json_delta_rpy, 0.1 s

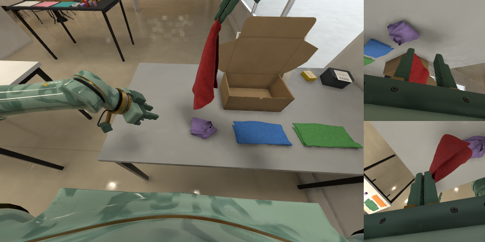R 561 -81 460, 24 39 -89, -42 -78 -45, 3. L 402 129 221, 39 -43 -81, 80 60 7, 36. Base. Head 3 56. Camera 131 4 577, 56 3 -83, 5 -100 0

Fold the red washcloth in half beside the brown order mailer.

{"right": {"position": {"x": 0.5, "y": 2.4, "z": -1.6}, "rotation": {"roll": 0.5, "pitch": 1.6, "yaw": -2.8}, "grip": 0.00}, "left": {"position": {"x": 0.0, "y": 1.5, "z": 1.0}, "rotation": {"roll": -1.1, "pitch": -0.2, "yaw": 0.7}}}
